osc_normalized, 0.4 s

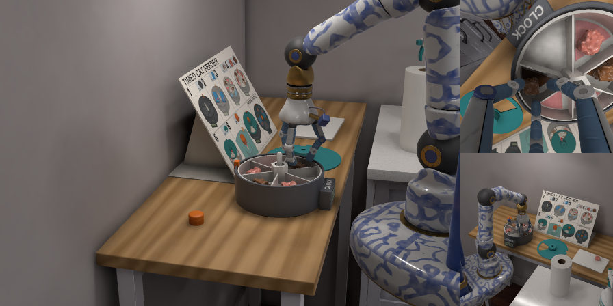R 380 93 91, 1 0 -100, 70 71 1, 40, tips 0 -29 147, 23 13 146, -25 14 147. Base. Camera -459 1245 641, 63 -69 -36, -74 -67 -2

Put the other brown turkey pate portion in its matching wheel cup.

[0.001, 0.000, 0.018, 0.000, 0.000, 0.000, 0.41, 0.000, 0.000, 0.000, 0.004, 0.004, 0.006, 0.000, 0.000, 0.000, 0.000, 0.000, 0.000]
